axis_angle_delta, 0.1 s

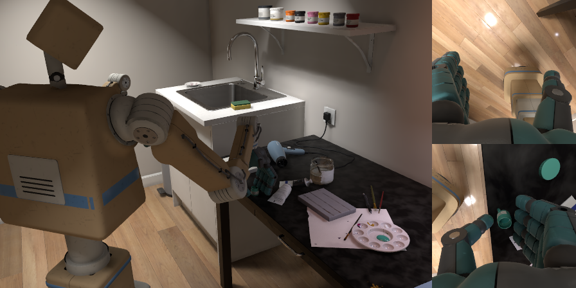R 583 -361 783, 7 -7 -100, 70 -71 10, 42, tips 0 -36 181, 43 32 184, 14 32 184, -14 32 184, -43 32 184. L 655 242 907, 0 0 -100, 0 -100 0, 156, tips 0 97 180, 43 -93 183, 14 -93 183, -14 -93 183, -43 -93 183. Camera -755 -709 1525, 87 33 -37, 33 -94 -5

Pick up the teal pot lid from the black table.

right position: 0.1 0.0 1.0; gripper: 4.5; thumb: 0.0 -0.1 0.0; index: 0.0 0.2 0.0; middle: 0.0 0.2 0.0; ring: 0.0 0.2 0.0; little: 0.0 0.2 0.0
left position: 0.0 0.0 0.0; rotation: -0.62 -0.78 0.07 0.1
